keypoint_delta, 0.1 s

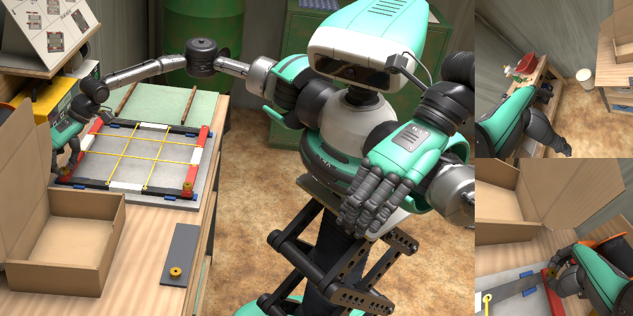R -380 780 1074, 0 100 1, -76 0 -65, 15, tips 15 34 123, 24 64 125, 6 63 124, -10 40 62, -21 39 55. L 234 433 559, 0 100 0, 80 0 59, 96, tips 15 12 123, 21 -106 124, 4 -106 125, -13 -107 122, -28 -104 102. Base. Camera 1701, 5 55 83, 100 -9 0

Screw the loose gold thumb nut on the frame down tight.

R499499499495501484509501516t503523490i497486495m499487495r500500497l500500498 L500500500 B500500500
